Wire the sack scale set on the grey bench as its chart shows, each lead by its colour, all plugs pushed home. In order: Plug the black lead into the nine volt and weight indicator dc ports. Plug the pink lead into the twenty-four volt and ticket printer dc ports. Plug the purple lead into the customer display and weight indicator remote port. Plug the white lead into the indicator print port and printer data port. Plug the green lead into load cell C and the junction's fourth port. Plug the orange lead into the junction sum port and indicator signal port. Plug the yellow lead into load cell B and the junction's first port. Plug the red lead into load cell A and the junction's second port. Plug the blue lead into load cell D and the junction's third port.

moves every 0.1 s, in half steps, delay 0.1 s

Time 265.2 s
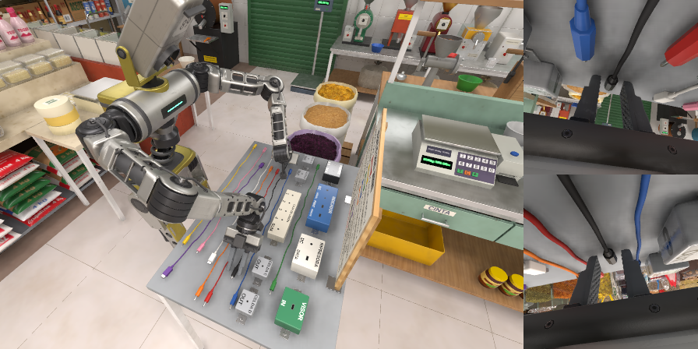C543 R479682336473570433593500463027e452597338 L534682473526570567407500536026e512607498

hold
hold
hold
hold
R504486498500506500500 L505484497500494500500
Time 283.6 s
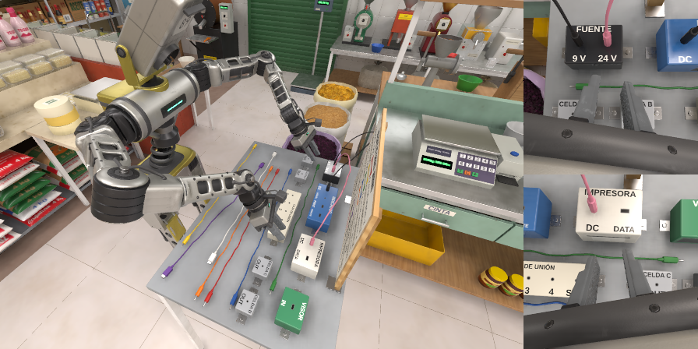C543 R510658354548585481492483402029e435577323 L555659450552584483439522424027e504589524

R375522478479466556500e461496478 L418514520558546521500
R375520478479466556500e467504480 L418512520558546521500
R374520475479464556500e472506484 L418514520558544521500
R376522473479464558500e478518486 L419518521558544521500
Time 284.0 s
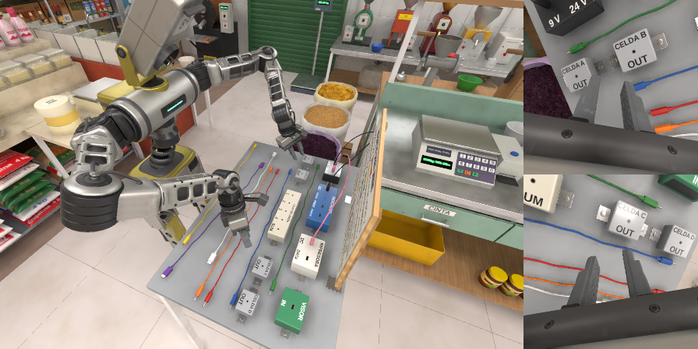C543 R487661350521595477521473406029e428577320 L539662454539592502417536457027e506585520

R376522473478466557500e483518489 L421518522558544521500
R374522472479466556500e486526491 L421520522558544521500
R376522471479464556500e485538487 L422520521558544521500
R376522471478464557500e491540489 L424522519558544521500
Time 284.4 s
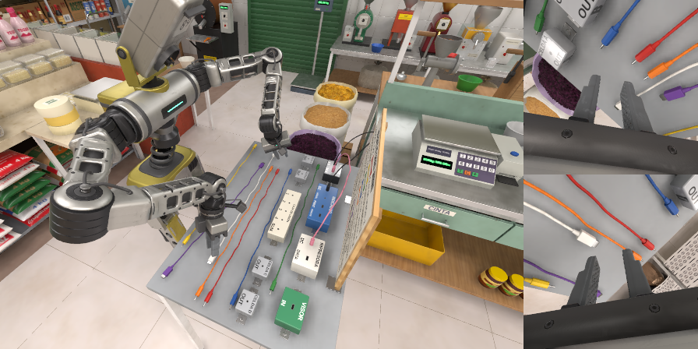C543 R457666344487592462559477423029e422583316 L520666459531589534405530508027e512582503

R380520472479466556500 L425520520557544519500
R390516475480470551500 L431518520553540518500
R403512478482472545500 L442514516547536516500
R429510482487478534500 L457512511534526513500
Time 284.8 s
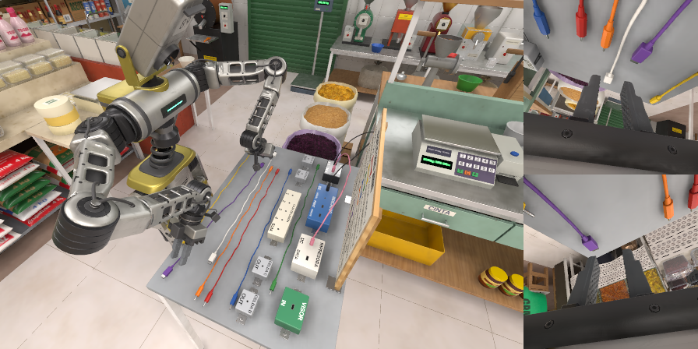C543 R433670339466576444581494442029e423589316 L506670463535575557411508544027e514587484

R455508488492488522500 L474508506522516508500
R478504495495494512500 L486504504
hold
L500500500500500500500
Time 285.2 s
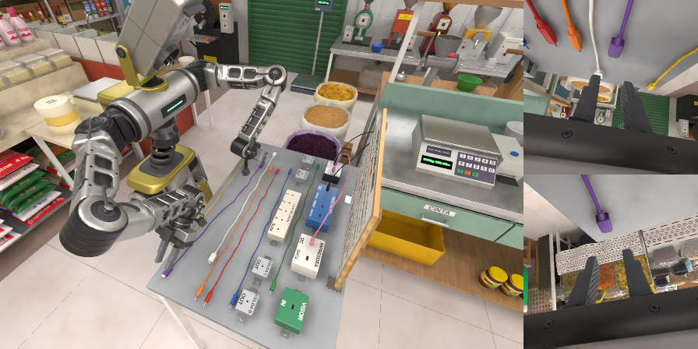C543 R427671337462570439585500447029e424591316 L502671464537570562414500551027e514589479

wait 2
R500506500 L500506500
R500512500 L500514500
R500524500 L501524498
R502534501498498499500 L501532498
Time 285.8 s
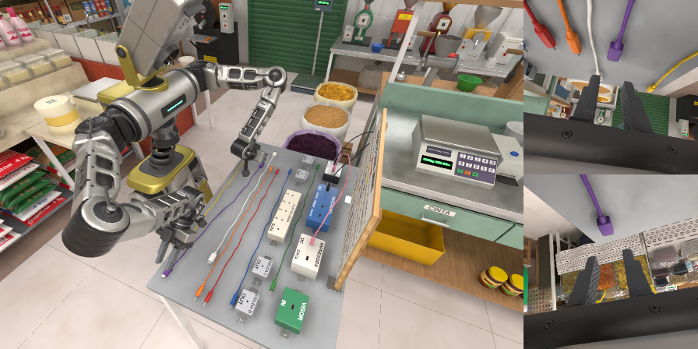C543 R427673337462570439585500447029e425592317 L502673464537570562414500551027e514590478

R502538501 L500538497
R500536500500498500500 L500536497500502500500
R501528498 L500528500
R503518500 L500518500
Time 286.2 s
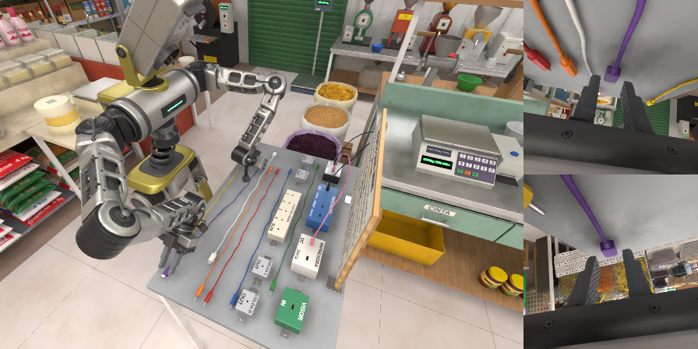C543 R427681337463569438585500448029e428598318 L502681464537570562414500552027e513597476

hold
R500502500 L500502500
R500500500500500500470 L500500500500500500473
hold
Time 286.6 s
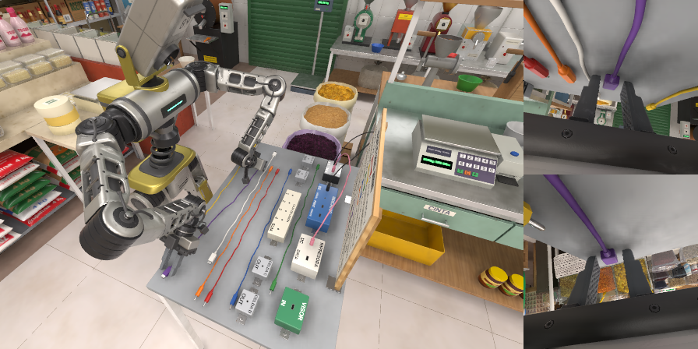C543 R428682337463570438586500448029e428598319 L502682464537570561414500552027e513597475

hold
hold
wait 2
R505490497 L507490498500492500500
R516478493500502500500 L515478494500484500500
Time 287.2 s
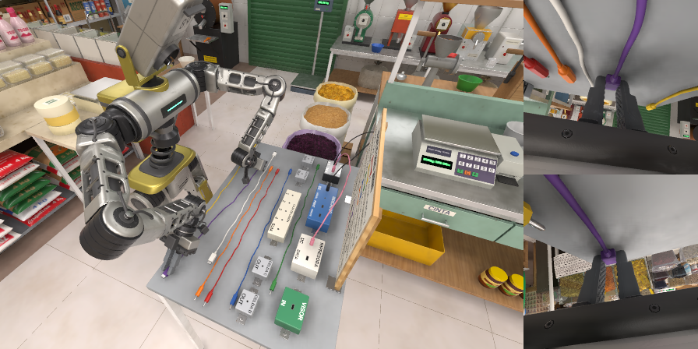C543 R428682337463569438586500448015e428598319 L502682464537570561414500552015e513597475

R530460486500506500500 L525460489500472500500
R542446481500510497500 L534446484498462499500e506464515
R552436479500518494500e491478495 L539436475495452496500e501458514
R556432477499528492500e482460493 L537432466492448494500
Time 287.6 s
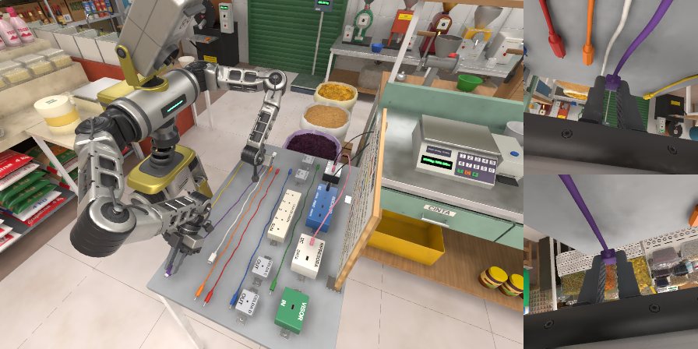C543 R434674334461570440583499445015e426592317 L507674462525570567406501534015e514592478

R556432477500538484500 L531432458489448488500
R555434481500544479500 L526434451486450486500
R555436484499548476500 L524436447484450484500
R557438483499548476500 L524438444483450483500
